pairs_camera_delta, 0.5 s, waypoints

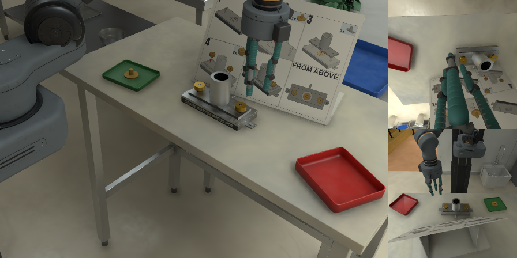R 146 -107 1082, -5 79 61, -100 -5 -2, 42. Base. Camera 722, 4 -79 -61

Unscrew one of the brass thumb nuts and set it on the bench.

position x=-14 y=-19 z=+61 rotation rx=-2.3 ry=+41.9 rz=+31.8
